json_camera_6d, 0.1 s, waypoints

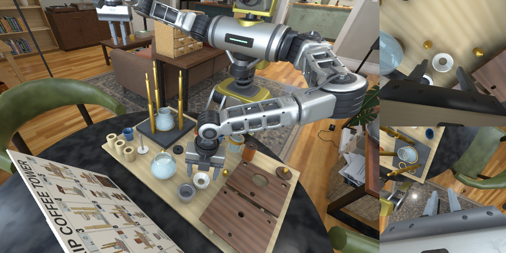R -274 -337 692, -4 77 64, -100 -2 -4, 24. L 41 157 573, -4 77 64, 99 13 -9, 71. Base. Camera 1296, 4 -77 -64
{"right": {"position": [-0.274, -0.337, 0.692], "rotation": [0.019, 0.641, -0.768, -0.999, -0.017, -0.039], "gripper": 0.024}, "left": {"position": [0.041, 0.157, 0.573], "rotation": [0.148, -0.625, 0.766, 0.988, 0.126, -0.088], "gripper": 0.071}, "base": [0.000, 0.000, 0.000]}

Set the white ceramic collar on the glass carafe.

{"right": {"position": [-0.274, -0.337, 0.692], "rotation": [0.012, 0.638, -0.770, -0.999, -0.017, -0.030], "gripper": 0.024}, "left": {"position": [0.040, 0.173, 0.586], "rotation": [0.140, -0.630, 0.764, 0.990, 0.117, -0.085], "gripper": 0.071}, "base": [0.000, 0.000, 0.000]}
